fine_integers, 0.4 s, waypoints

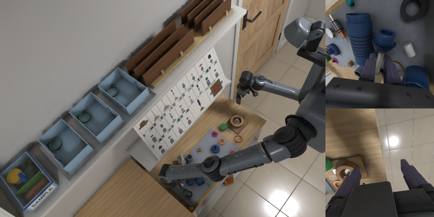R 451 -108 123, 0 0 -100, 0 -100 0, 94. L 415 526 62, 1 -49 -87, 46 78 -43, 22. Base. Camera -17 803 1694, 45 -28 -85, -72 -67 -16
45057,-10807,12272,31413,1,0,9400,41529,52551,6209,6831,28381,-7314,2183,0,0,0

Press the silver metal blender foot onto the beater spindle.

45061,-10794,12286,31417,1,2,9400,41567,51799,4437,6962,28306,-7227,2183,-1,-2,0
